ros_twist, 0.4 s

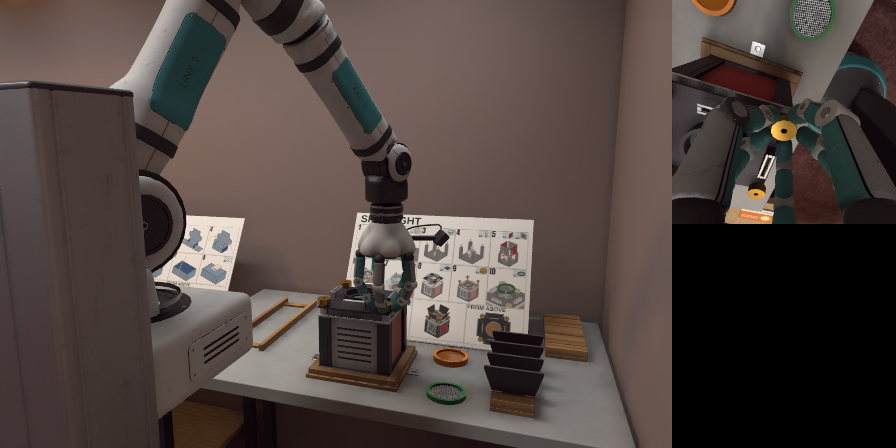R 485 -197 961, 0 0 -100, -82 57 0, 25, tips 0 -20 146, 19 -6 147, 12 17 146, -12 16 147, -20 -6 147. Base. Camera -399 -443 1262, 92 36 -17, 36 -93 -1

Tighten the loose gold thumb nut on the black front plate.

twist: {linear: {x: 0.000, y: 0.001, z: -0.002}, angular: {x: 0.00, y: 0.01, z: -0.73}}
gripper: {position: 0.007}
thumb: {thumb_x: 0.000, thumb_y: 0.019, thumb_z: -0.008}
index: {index_x: -0.027, index_y: 0.009, index_z: -0.013}
middle: {middle_x: -0.015, middle_y: -0.021, middle_z: -0.013}
ring: {ring_x: 0.016, ring_y: -0.023, ring_z: -0.016}
little: {little_x: 0.027, little_y: 0.008, little_z: -0.013}
cmd_vel: {linear: {x: 0.000, y: 0.000}, angular: {z: 0.000}}
